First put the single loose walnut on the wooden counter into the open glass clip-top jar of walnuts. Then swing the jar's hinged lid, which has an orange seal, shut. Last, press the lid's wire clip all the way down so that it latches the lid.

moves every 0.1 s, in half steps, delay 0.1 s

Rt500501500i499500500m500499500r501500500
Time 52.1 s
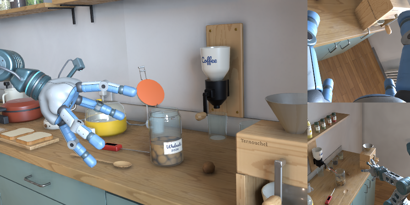C511 R473551435583555492488505401160t500407658i593500658m500593658r407500658e351500424

R506502503501500501500t500505500i495500500m500495500r505500500
R514504509503498503500t500506500i494500500m500494500r506500500
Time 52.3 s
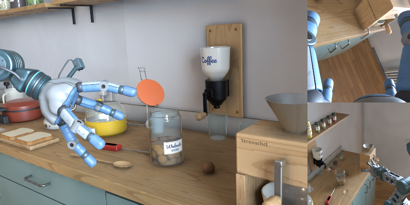C511 R473552435583556493488505401160t500409658i592500658m500592658r408500658e352500425

R529508520504494507500t500511500i489500500m500489500r511500500
R544514530506492513500t500511500i489500500m500489500r511500500
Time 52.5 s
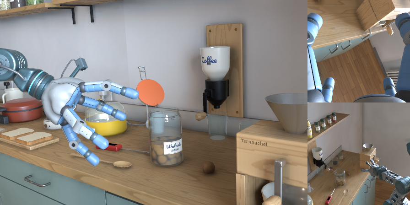C511 R476552437582557495490506401153t500414658i586500658m500586658r414500658e354499427

R558520539509490516500t500511500i489500500m500489500r511500500
R570524547511488517500t500511499i490500499m500490499r510500499
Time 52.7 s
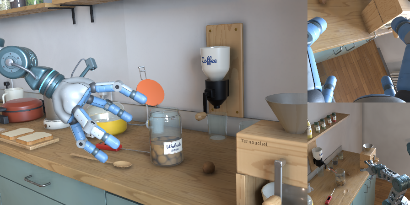C511 R482555441578562499492508401137t500422658i579500658m500579658r421500658e362498431

R574528552512486522500t500511499i490500499m500490499r510500499
R577530552513484523500t500511500i489500500m500489500r511500500
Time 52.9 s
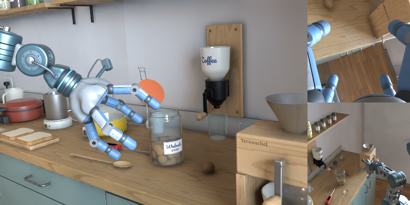C511 R489558447573568505496512401124t500429657i573500657m500573657r427500657e372497435

R576532550513484523500t500513500i488500500m500488500r512500500
R573534550513484523500t500513500i488500500m500488500r512500500
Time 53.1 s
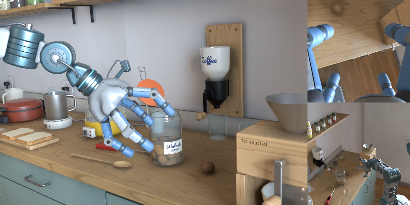C511 R497561452566574512500516401111t500436657i566500658m500566658r434500658e384497437

R573536550512484525500t500512500i488500500m500488500r512500500
R573538550513484526500t500512500i488500500m500488500r512500500
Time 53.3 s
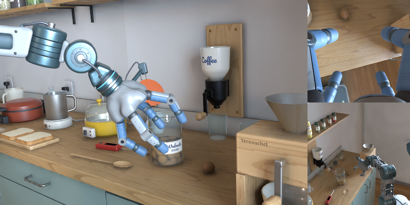C511 R506566459556580520505521402092t500446657i557500658m500557658r443500658e396498439

R573540550513486526500t500512500i488500500m500488500r512500500
R571542549511486527500t500512500i488500500m500488500r512500500
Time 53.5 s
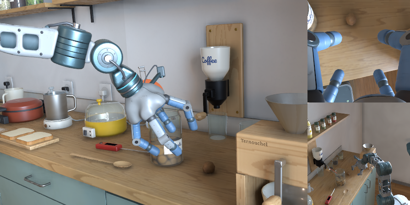C511 R512569463549583524506524403081t500452657i552500658m500552658r448500658e410500441

R564540547510488523500t500505500i488500500m500488500r512500500
R559538541510490520500t500505500i494500500m500494500r506500500
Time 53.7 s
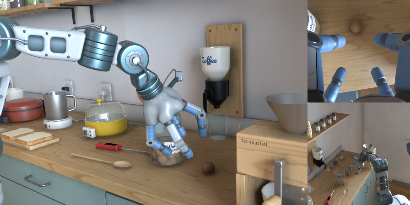C511 R520575469538587530508529405066t500458657i544500658m500544658r456500658e423503441

R542530532508492515500t500503500i495500500m500495500r505500500e581534502
R529520520505496509500t500503499i496500499m500496499r504500499
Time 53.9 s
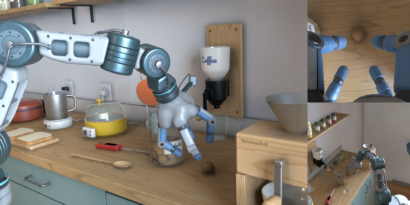C511 R524577472534588532509531405063t500460657i542500658m500542658r458500658e433506441

R514510512504498504500t500509497i486500496m500486496r514500496
Rt500503500i495500499m500495499r505500499
